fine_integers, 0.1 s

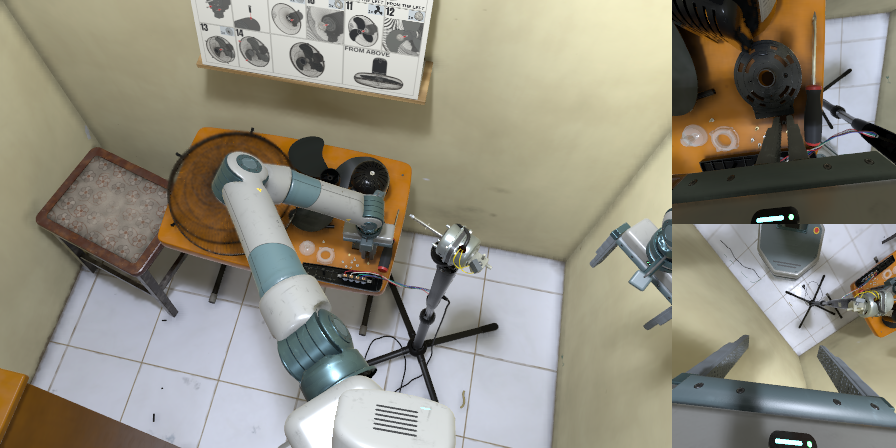R 597 35 1201, 0 0 -100, 0 100 0, 128. L 376 525 672, 0 0 -100, 75 -66 0, 11. Base. Camera -14 -29 2259, 21 39 -90, 85 -52 -3
59651,3461,120148,-6,-31397,23,12800,37596,52463,67185,28624,12861,16,1098,0,0,0

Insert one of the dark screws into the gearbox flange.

59638,3449,120153,-7,-31391,28,12800,37580,52446,67183,28627,12863,16,798,12,7,-1
